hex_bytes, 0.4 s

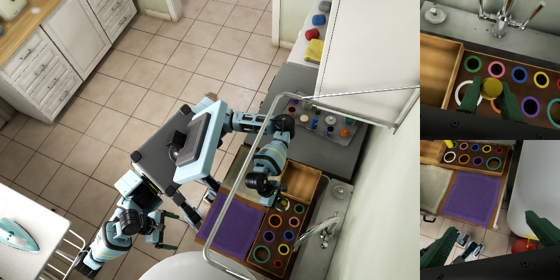R -344 1279 306, 58 82 0, 0 0 -100, 110. L 97 1432 443, 52 82 -25, -44 0 -90, 29. Base. Camera 1596, -14 87 48, 99 16 0

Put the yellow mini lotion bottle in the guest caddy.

8008008008008008000008F7C69948792819889C4A800800800
